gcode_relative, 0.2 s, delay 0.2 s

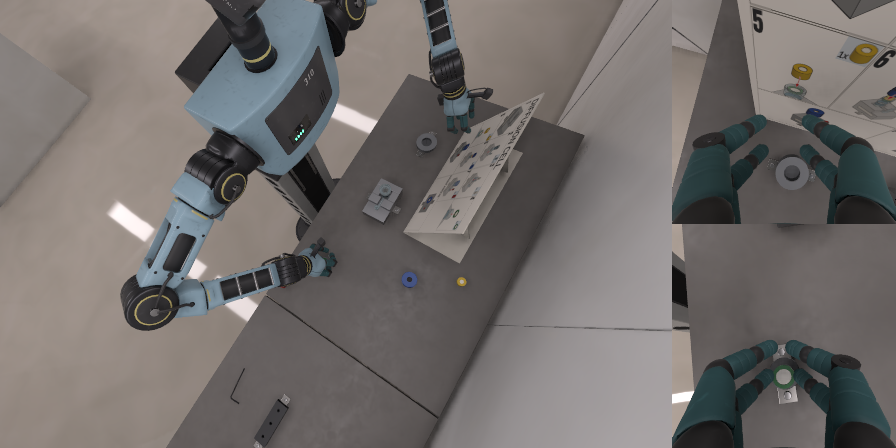R 223 -237 30, 6 42 -90, 99 -14 0, 7, tips 19 -14 129, 19 9 128, -19 18 131, -19 -19 130. L 390 320 125, 32 8 -94, 26 -97 0, 36, tips 19 26 131, 19 -26 131, -19 -25 131, -19 26 131. Base. Camera 516 -283 995, -32 15 -94, 83 53 -19

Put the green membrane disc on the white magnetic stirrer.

T1 G91 G1 X2.2 Y0.4 Z9.7 A0.0 B0.0 C0.0 S2.6
